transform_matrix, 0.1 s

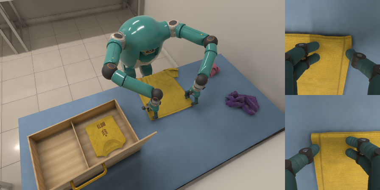R 579 -179 32, -3 -1 -100, -100 3 3, 44, tips 0 -31 145, 12 30 147, -12 30 146. L 594 132 34, -2 -1 -100, 100 -1 -2, 44, tips 0 31 146, 12 -30 146, -12 -30 146. Base. Camera 1022 -520 1030, -50 28 -82, 43 90 5
right matrix: -0.027 -0.999 -0.030 0.579 -1.000 0.027 -0.008 -0.179 0.009 0.029 -1.000 0.032; gripper: 0.044; thumb: 0.000 -0.031 0.145; index: 0.012 0.030 0.147; middle: -0.012 0.030 0.146
left matrix: 0.008 1.000 -0.018 0.594 1.000 -0.008 -0.005 0.132 -0.005 -0.018 -1.000 0.034; gripper: 0.044; thumb: 0.000 0.031 0.146; index: 0.012 -0.030 0.146; middle: -0.012 -0.030 0.146
base: 0.000 0.000 0.000

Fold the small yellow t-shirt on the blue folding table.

right matrix: -0.026 -0.999 -0.029 0.573 -1.000 0.027 -0.008 -0.177 0.009 0.029 -1.000 0.025; gripper: 0.045; thumb: 0.000 -0.032 0.145; index: 0.012 0.030 0.146; middle: -0.012 0.031 0.146
left matrix: 0.008 1.000 -0.018 0.592 1.000 -0.008 -0.005 0.130 -0.005 -0.018 -1.000 0.026; gripper: 0.045; thumb: 0.000 0.032 0.146; index: 0.012 -0.031 0.146
